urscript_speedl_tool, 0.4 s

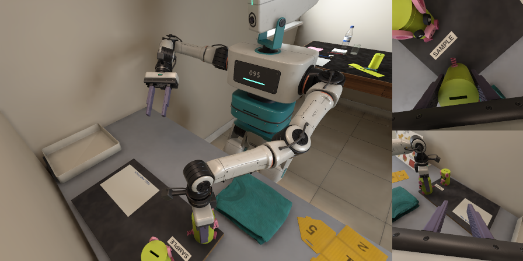R -173 417 640, -14 57 -81, -99 0 17, 50. L -16 648 311, -1 100 0, -21 0 98, 69. Base. Camera 715, -3 62 78, 100 5 0

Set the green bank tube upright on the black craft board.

speedl(in_tool([0.000, 0.000, 0.000, 0.00, 0.00, 0.00]), a=5) # right
rq_move(156) # right
speedl(in_tool([0.000, 0.000, 0.000, 0.00, 0.00, 0.00]), a=5) # left
rq_move(72) # left
set_base([0.000, 0.000, 0.000])
